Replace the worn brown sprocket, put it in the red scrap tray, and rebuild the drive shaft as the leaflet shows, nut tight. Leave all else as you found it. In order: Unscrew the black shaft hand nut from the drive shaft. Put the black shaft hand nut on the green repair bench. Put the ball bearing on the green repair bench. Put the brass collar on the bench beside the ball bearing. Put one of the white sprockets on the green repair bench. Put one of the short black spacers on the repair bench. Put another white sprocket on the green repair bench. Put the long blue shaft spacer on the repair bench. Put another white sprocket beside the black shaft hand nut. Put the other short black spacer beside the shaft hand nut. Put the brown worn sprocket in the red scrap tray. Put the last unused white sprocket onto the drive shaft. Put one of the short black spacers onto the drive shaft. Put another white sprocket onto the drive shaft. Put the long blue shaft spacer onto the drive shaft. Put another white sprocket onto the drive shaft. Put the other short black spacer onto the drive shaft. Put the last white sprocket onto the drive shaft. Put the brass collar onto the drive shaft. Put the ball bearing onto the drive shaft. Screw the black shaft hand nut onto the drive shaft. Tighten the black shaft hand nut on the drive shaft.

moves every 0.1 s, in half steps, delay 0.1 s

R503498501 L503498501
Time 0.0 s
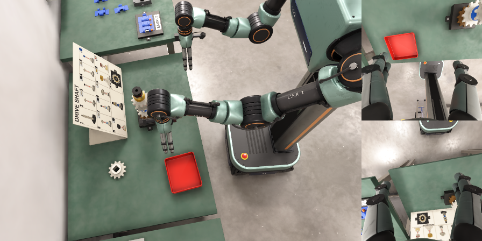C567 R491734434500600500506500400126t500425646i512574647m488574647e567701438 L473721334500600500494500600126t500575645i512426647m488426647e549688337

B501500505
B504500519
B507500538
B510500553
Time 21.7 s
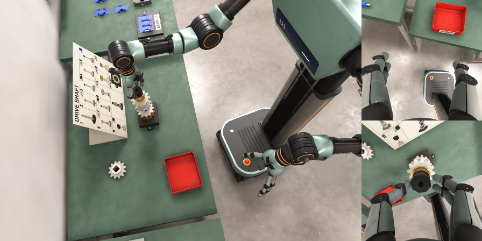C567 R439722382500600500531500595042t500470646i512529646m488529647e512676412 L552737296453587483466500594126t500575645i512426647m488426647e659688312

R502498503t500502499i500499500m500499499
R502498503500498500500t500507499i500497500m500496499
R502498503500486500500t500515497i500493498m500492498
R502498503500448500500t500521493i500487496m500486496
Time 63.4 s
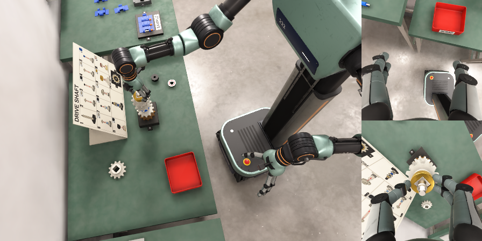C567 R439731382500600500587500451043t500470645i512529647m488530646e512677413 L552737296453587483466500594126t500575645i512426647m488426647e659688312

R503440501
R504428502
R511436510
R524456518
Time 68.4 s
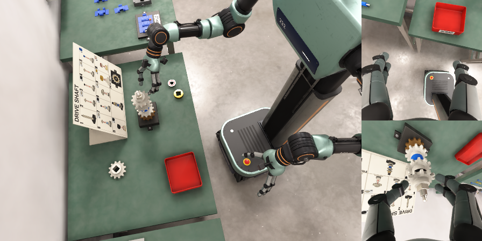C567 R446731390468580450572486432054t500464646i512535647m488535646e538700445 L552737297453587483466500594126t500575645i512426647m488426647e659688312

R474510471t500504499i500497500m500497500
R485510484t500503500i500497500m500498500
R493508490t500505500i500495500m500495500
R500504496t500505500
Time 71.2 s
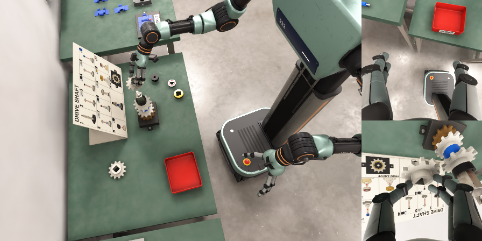C567 R429742408453580463546486412035t500473645i512530647m488520645e533697451 L552737297453587483466500594126t500575645i512426647m488426647e659688312

R487598546500524500500
R487596539500522500500
R490592528500514500500
R495584518501508502500
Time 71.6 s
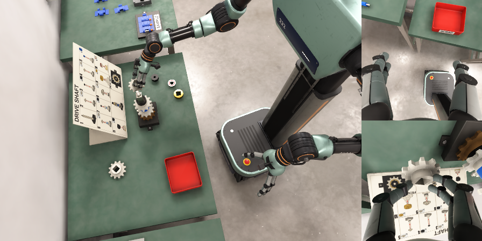C567 R425763418447580471531486406035t500473645i512530647m488520645e532697450 L552737297453587483466500594126t500575645i512426647m488426647e659688312

R498564508
R502546503
R503526501
R504516500
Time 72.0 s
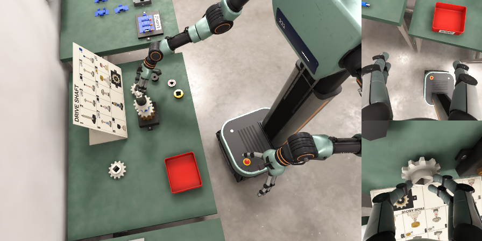C567 R424777420446580473528486405035t500473645i512530647m488520645e526694445 L552737297453587483466500594126t500575645i512426647m488426647e659688312

hold
hold
hold
R501496502t500504499i500494499
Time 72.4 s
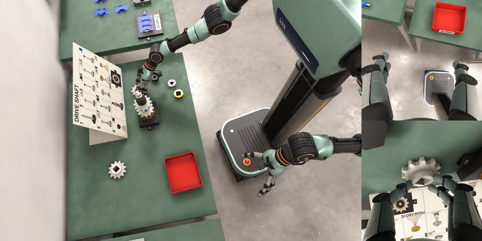C567 R424780420446580473527486405035t500473645i512530647m488520645e525693444 L552737297453587483466500594126t500575645i512426647m488426647e659688312

Rt500501500i500499500
R501494502t500498500i500501500m500502500
R503490501t500497500i500503500m500503500
R503480501t500496500i500504500m500505500
R502466499t500493500i500507500m500511501
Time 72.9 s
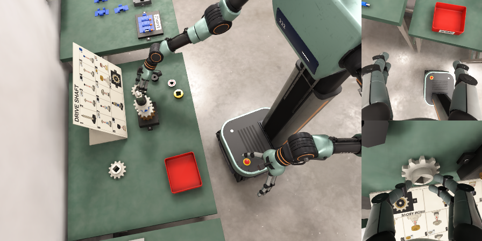C567 R424779420446580473528487405039t500471645i512532647m488522645e525694445 L552737297453587483466500594126t500575645i512426647m488426647e659688312

R502438499i500503500m500511501
R503414498500498500500i500501500m500509501
R514406489500492500500m500505501
R526412474500484500500t500499500
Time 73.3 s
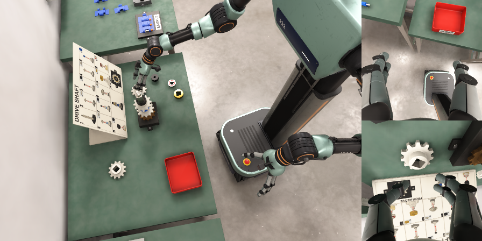C567 R425765420446580473528487405053t500465645i512536647m488533646e531697449 L552737297453587483466500594126t500575645i512426647m488426647e659688312

R542424454500474500500
R552434440499466498500m500501500
R557440434497462499500
R558442431498462501500
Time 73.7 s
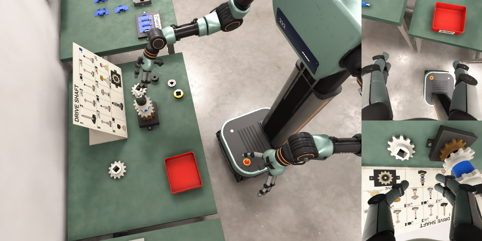C567 R434750410453580463546487412054t500464645i512536647m488535647e537699453 L552737297453587483466500594126t500575645i512426647m488426647e659688312

R558444431500462500500
R551448436499464498500
R534462442499472498500
R510480449500480500500
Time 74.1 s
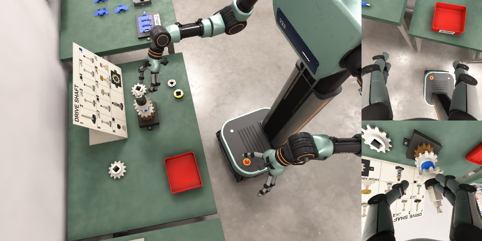C567 R445739396464580452567487427054t500464645i512536647m488535647e541701450 L552737296453587483466500594126t500575645i512426647m488426647e659688312

R485496450
R470508453t500504500i500495499m500496500
R468512461t500511500i500488499m500489500
R475510473t500504500i500497500m500497500
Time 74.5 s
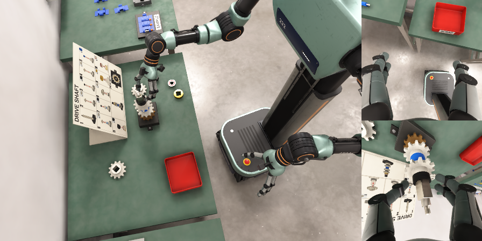C567 R442739385467580450571487431051t500466645i512534647m488534647e537700441 L552737296453587483466500594126t500575645i512426647m488426647e659688312

R487508484t500502500i500498500m500498500
R493508490498500501500t500501500i500499500m500499500
R498506497t500505499i500496499m500496499
Rt500509498i500494499m500493499
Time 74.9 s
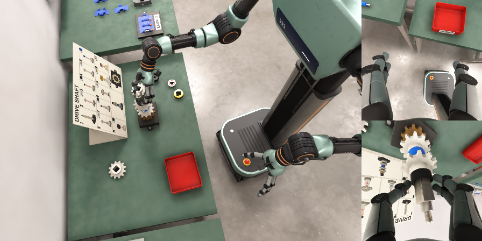C567 R439741382467580450571486431042t500470646i512530647m488529647e534698436 L552737296453587483466500594126t500575645i512426647m488426647e659688312

Rt500509498i500493499m500494499
Rt500509498i500492499m500495499
Rm500496499
Ri500490498
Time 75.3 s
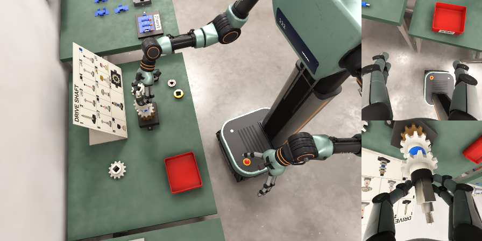C567 R438741382467580450571486431035t500473645i512529647m488522645e533698436 L552737297453587483466500594126t500575645i512426647m488426647e659688312

R502494499t500508498
R502480499
R502458499
R503434501
R503416501
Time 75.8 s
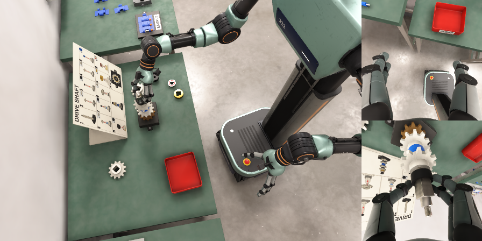C567 R438738382467580450571486431035t500473645i512529647m488521645e533698437 L552737297453587483466500594126t500575645i512426647m488426647e659688312

R503410501
R503414501
R513434508
R523454516
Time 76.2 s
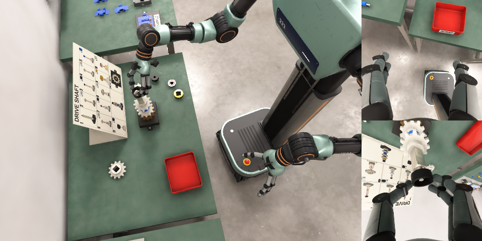C567 R439720382467580450571487431034t500473645i512529647m488521645e530697437 L552737296453587483466500594126t500575645i512426647m488426647e659688312

R535480528
R541498533
R543526534
R541550531
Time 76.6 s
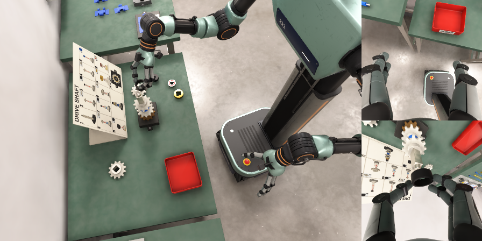C567 R445715387466580450571487431034t500473645i512529647m488521645e533698442 L552737296453587483466500594126t500575645i512426647m488426647e659688312

R536578527
R529594522
R527606520
R526606521
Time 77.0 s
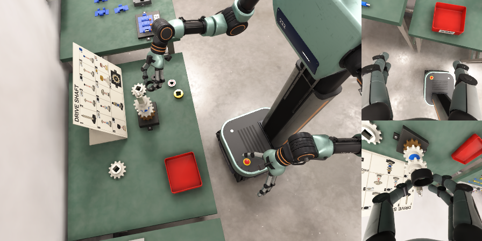C567 R452730392467580450571486431034t500473645i512529647m488521645e544702450 L552737297453587483466500594126t500575645i512426647m488426647e659688312

R529610522
R527608520
R526604519
R525608517
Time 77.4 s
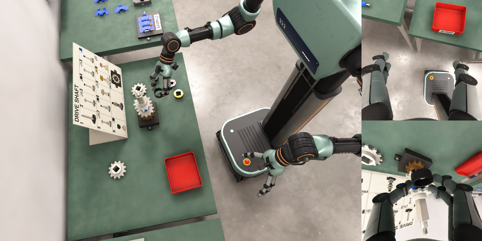C567 R457753397467580449572486432034t500473645i512529647m488521645e552704452 L552737296453587483466500594126t500575645i512426647m488426647e659688312

R518596512
R510584508
R505566504
R503548501
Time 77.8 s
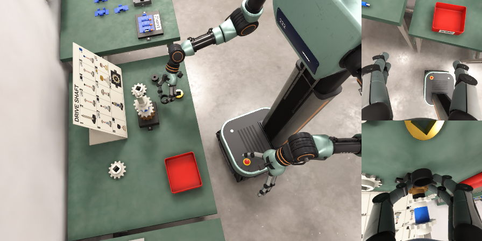C567 R461774399467580449572486432034t500473645i512529647m488521645e553705450 L552737296453587483466500594126t500575645i512426647m488426647e659688312

R501528502
R501516502
R501506502
hold
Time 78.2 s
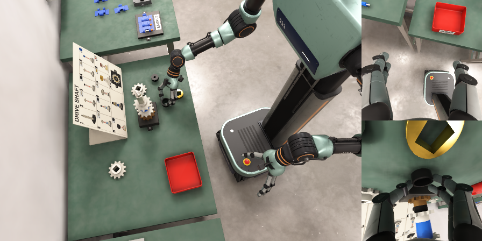C567 R461782399467580449572486431034t500473645i512529647m488521645e551704448 L552737296453587483466500594126t500575645i512426647m488426647e659688312

hold
R501496502t500504499i500495499
Rt500499500i500499500
R501494502t500498500i500501500m500502500
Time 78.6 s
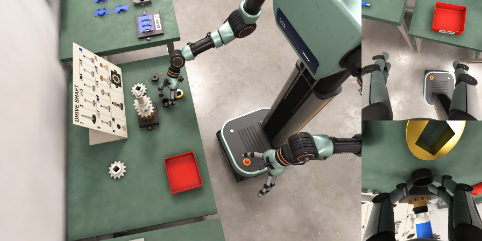C567 R461782399467580449571486431035t500473645i512529647m488521645e551704448 L552737296453587483466500594126t500575645i512426647m488426647e659688312

R503492501t500497500i500503500m500503500
R503480501t500497500i500504500m500505500
R500464500t500493500i500507500m500510501
R496436498i500504500m500510501
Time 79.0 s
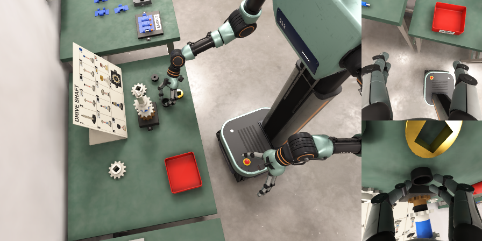C567 R461780399467580450571486431040t500470645i512532647m488523645e552704449 L552737296453587483466500594126t500575645i512426647m488426647e659688312

R490414495i500502500m500509501
R478400488
R468398483i500499500
R463398479
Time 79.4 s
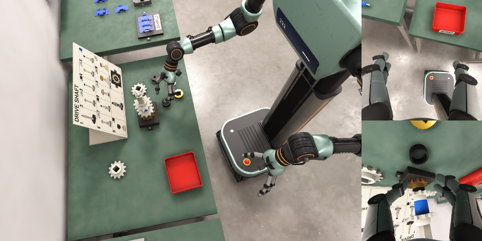C567 R458764398467580450571487431053t500465645i512536647m488533646e553704451 L552737297453587483466500594126t500575645i512426647m488426647e659688312

R460404478
R458422472
R458446468m500501501
R457476459
